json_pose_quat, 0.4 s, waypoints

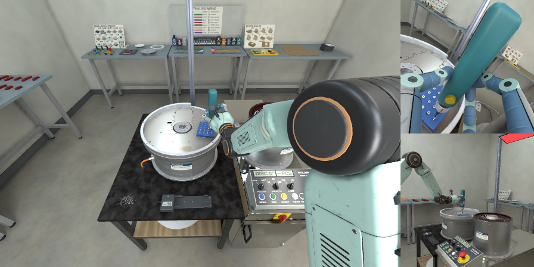R 654 133 328, 97 20 -11, 20 -98 0, 23, tips 0 -33 146, 8 11 141, -8 11 142. Base. Head -1 43. Camera 58 209 737, 74 -1 -68, -2 -100 0
{"arm": {"position": [0.654, 0.133, 0.328], "rotation": [0.066, -0.741, -0.077, -0.664], "gripper": 0.023, "thumb": [0.000, -0.033, 0.146], "index": [0.008, 0.011, 0.141], "middle": [-0.008, 0.011, 0.142]}, "base": [0.000, 0.000, 0.000], "head": [-0.016, 0.743]}

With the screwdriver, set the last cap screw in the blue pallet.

{"arm": {"position": [0.649, 0.135, 0.323], "gripper": 0.008, "thumb": [0.000, 0.006, 0.125], "index": [0.011, -0.014, 0.134], "middle": [-0.009, -0.014, 0.134]}}
